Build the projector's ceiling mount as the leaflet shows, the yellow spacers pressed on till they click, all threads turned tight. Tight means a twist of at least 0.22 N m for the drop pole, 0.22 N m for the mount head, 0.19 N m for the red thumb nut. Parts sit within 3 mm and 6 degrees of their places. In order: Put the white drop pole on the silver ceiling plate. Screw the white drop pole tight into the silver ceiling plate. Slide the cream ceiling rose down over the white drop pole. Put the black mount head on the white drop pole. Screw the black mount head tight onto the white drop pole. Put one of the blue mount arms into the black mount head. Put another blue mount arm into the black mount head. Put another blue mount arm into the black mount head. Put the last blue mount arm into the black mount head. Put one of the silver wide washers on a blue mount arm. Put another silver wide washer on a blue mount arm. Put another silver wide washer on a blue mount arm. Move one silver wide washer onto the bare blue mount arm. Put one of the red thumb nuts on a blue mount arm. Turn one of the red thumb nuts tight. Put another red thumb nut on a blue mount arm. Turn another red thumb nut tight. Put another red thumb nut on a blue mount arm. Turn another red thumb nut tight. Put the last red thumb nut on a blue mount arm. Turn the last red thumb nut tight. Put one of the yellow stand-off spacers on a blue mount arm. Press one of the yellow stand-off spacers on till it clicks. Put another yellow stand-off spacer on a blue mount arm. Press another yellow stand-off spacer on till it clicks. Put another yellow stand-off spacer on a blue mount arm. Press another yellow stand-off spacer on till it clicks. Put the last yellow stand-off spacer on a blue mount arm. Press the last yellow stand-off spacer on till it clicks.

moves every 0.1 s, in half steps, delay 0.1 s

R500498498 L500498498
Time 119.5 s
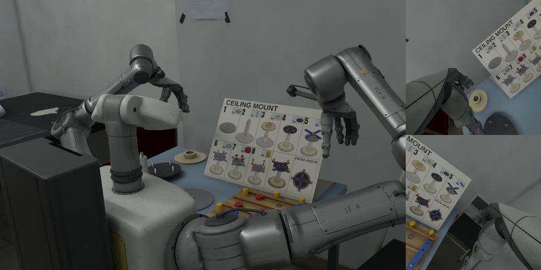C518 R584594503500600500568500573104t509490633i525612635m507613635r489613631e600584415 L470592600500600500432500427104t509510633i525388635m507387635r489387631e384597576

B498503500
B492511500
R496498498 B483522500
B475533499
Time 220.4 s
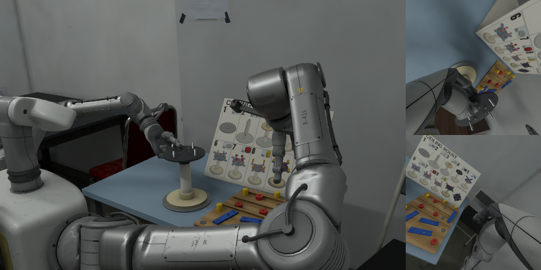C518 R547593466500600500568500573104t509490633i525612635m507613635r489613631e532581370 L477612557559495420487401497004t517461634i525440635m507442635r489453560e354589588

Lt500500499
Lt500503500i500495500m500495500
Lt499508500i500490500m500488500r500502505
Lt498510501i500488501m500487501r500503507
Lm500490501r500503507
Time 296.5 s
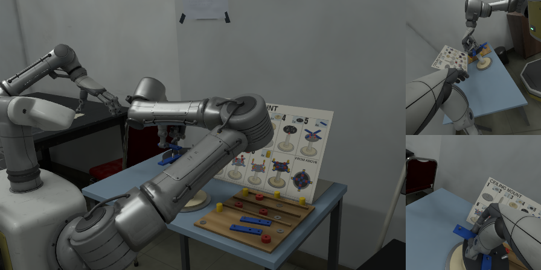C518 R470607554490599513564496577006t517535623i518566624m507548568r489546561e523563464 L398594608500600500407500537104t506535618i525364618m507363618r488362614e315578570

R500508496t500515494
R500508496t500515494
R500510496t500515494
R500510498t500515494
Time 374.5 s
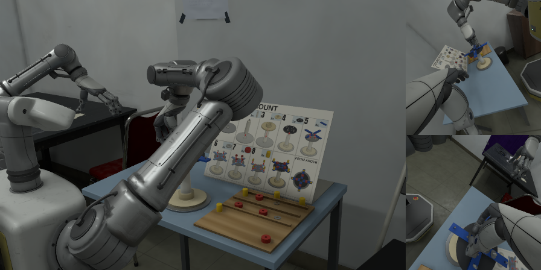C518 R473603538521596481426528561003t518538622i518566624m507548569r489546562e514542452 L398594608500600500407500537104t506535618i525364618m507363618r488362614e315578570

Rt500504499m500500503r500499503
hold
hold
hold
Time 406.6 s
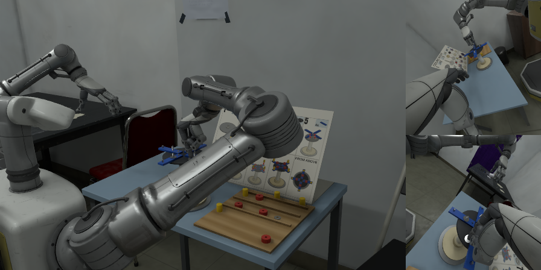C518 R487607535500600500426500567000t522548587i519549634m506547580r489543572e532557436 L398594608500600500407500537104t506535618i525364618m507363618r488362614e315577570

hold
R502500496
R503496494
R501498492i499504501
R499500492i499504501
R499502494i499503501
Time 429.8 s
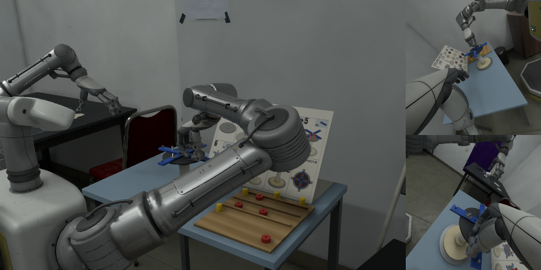C518 R487611535498600502430497571002t518538622i518566624m507547575r489543567e535564435 L398594608500600500407500537104t506535618i525364618m507363618r488362614e315578570

Rt500506498m500500497r500501497
hold
Rt500506498m500500497r500501497
hold
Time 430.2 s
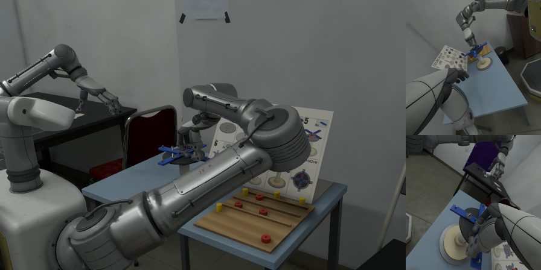C518 R487611535498600502430497571002t518538622i518566624m507547571r489544563e535564435 L398594608500600500407500537104t506535618i525364618m507363618r488362614e315578570

Rt500506498m500501498r500501498
R500492496500504500500
R500476498500508500500
R493460505496526496500t500505498m500501499r500501500e476454502
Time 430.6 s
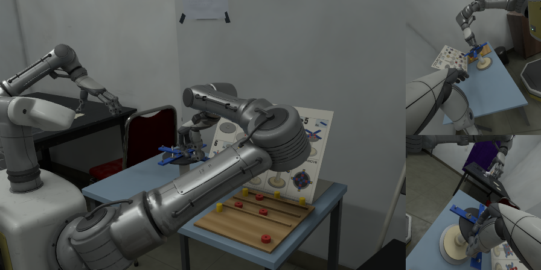C518 R487611535498600502431497572003t518538622i518566624m507548569r489545561e535563434 L398594608500600500407500537104t506535618i525364618m507363618r488362614e315578570

R482452519491556491500t500503499i501496498m500500501r500501501e451418510
R471458532485582491500t500503499i501497499m500500503r500500502e429400526
R466472539481594492500t500504499m500499503r500499503e412400544
R468486541478600494500t500504498i501496498
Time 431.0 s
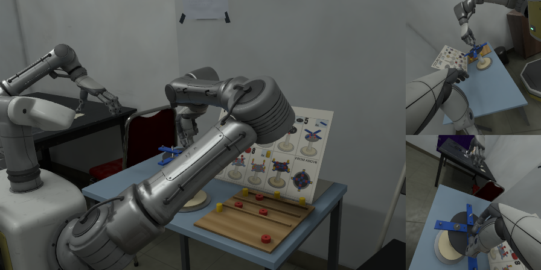C518 R483602539501600493467507594003t518538622i519566624m507548570r489546562e527549436 L398594608500600500407500537104t506535618i525364618m507363618r488362614e315577570

R470492542478602496500t500505498i501495497
R470496542480598500500t500505498i501494497m500500499r500500499e397444579
R468498543484592503500t500506498m500501498r500501498e398460581
R473504538488574503500t500506498m500501498r500501498e417480571
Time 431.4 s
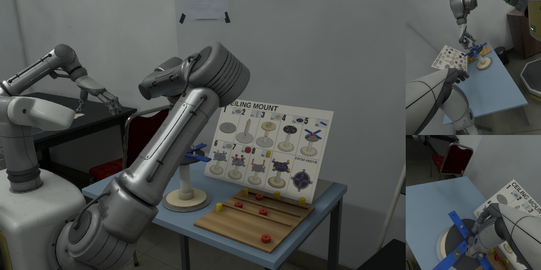C518 R476601549489597478542525587002t518538622i519566624m507548570r489546563e502532453 L398594608500600500407500537104t506535618i525364618m507363618r488362614e315578570

R480512526492548501500t500506498m500501498r500501498
R489514513496526502500t500506498
R496508504t500505499i500495498
Rt500503499i500496499m500499501r500499501
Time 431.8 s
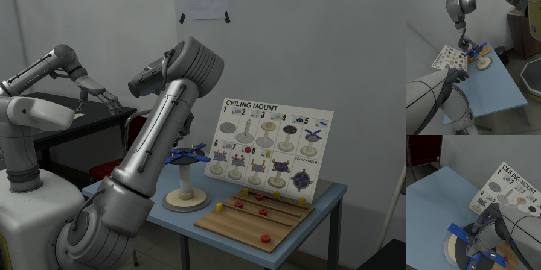C518 R473604553482596477561529574003t518538622i519566624m507549568r489547561e495531460 L398594608500600500407500537104t506535618i525364618m507363618r488362614e315578570

Rt500503499i500497499m500499503r500499502
Rt500503499m500499503r500499503
Rt500503499m500500503r500499503
hold
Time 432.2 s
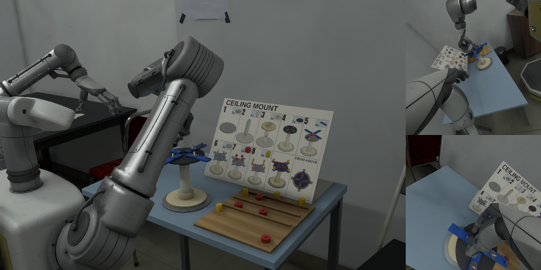C518 R472604553482596477561529574002t518538622i518566624m507548572r489545564e494531460 L398594608500600500407500537104t506535618i525364618m507363618r488362614e315578570

hold
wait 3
R500502496502500502500
R500506496504502502500
R501508494504502502500
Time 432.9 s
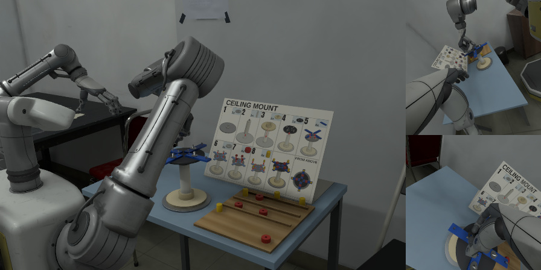C518 R472604553481596478560529574003t518538622i518566624m507548573r489545565e495531460 L398594608500600500407500537104t506535618i525364618m507363618r488362614e315578570

R500506496
R500504496502500500500
R500502498
R498502496
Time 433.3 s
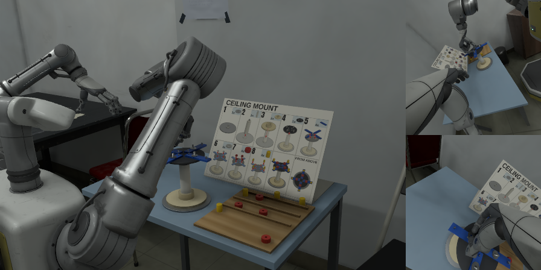C518 R472606553480596480561528574003t518538622i518566624m507548573r489545565e496532460 L398594608500600500407500537104t506535618i525364618m507363618r488362614e315578570

hold
R499500494
R499500494502500500500
R499500494504500496500
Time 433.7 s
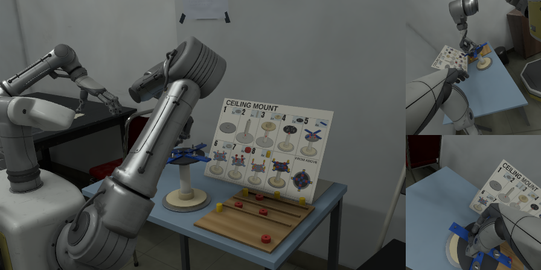C518 R472606553480596480561528574003t518538622i518566624m507548573r489545565e496532459 L398594608500600500407500537104t506535618i525364618m507363618r488362614e315578570

R499498494511500491500
R497498494520500484500
R497498494526500480500e472470477
R497500494528500478500
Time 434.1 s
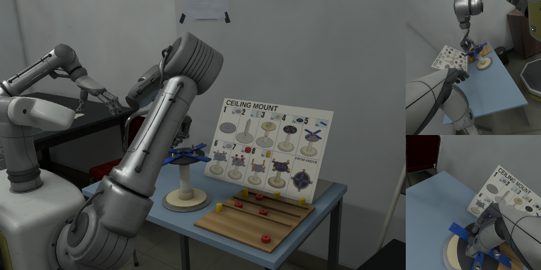C518 R472607553489599489563515577002t518538622i518566624m507548573r489545565e494529457 L398594608500600500407500537104t506535618i525364618m507363618r488362614e315578570

R497504494524500482500t499503499m500500501
R497508494515500489500t499504499
R498508496t499504499
R500508496502500498500t499503499
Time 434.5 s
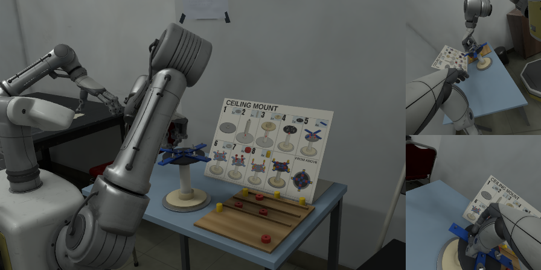C518 R472608552499600503563498577002t518538623i518566624m507548573r489545565e489524453 L398594608500600500407500537104t506535618i525364618m507363618r488362614e315578570

R500508498t499503499
R500508498t499503499
Rt499503499
Rt499503499i501496499
